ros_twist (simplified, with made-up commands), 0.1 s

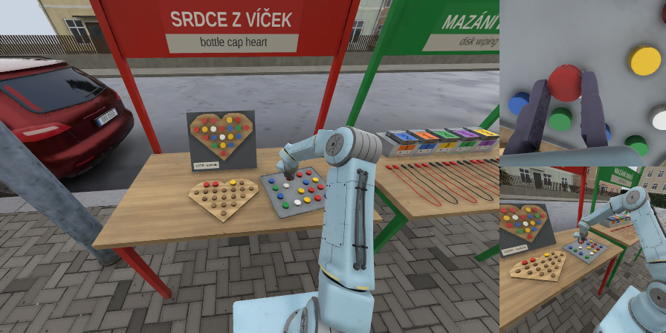R 658 -109 68, 23 -25 -94, -71 -70 1, 30. Base. Camera 26 176 658, 78 -8 -62, -10 -100 0

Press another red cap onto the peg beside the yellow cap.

twist: {linear: {x: 0.029, y: 0.228, z: 0.023}, angular: {x: 0.00, y: 0.00, z: 0.00}}
gripper: {position: 0.001}
cmd_vel: {linear: {x: 0.000, y: 0.000}, angular: {z: 0.00}}
